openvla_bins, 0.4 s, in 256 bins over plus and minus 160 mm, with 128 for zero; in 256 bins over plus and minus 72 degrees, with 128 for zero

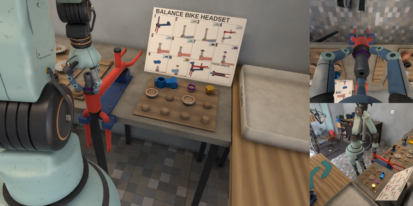R -216 -58 740, -3 75 66, -71 -49 51, 47, tips 0 -32 147, 27 16 147, -27 16 147. Base. Camera 598, 4 -75 -66

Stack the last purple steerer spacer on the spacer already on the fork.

129 115 117 128 128 128 85 128 128 128 128 128 128 128 128 128 128 128 128
